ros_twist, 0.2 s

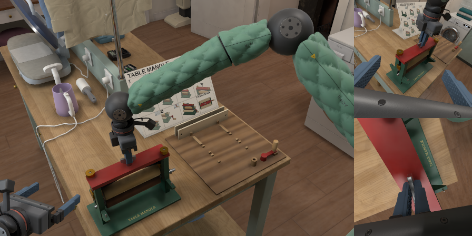R 751 210 236, -1 0 -100, -97 26 1, 7. L 629 471 365, 53 -76 -37, -82 -58 0, 110. Base. Camera 1 536 1032, 64 -45 -62, -58 -81 -1

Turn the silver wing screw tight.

right_twist: {linear: {x: -0.002, y: 0.005, z: 0.000}, angular: {x: -0.02, y: -0.03, z: -0.02}}
right_gripper: {position: 0.047}
left_twist: {linear: {x: 0.000, y: 0.000, z: 0.000}, angular: {x: 0.00, y: 0.00, z: 0.00}}
left_gripper: {position: 0.110}
cmd_vel: {linear: {x: 0.000, y: 0.000}, angular: {z: 0.00}}
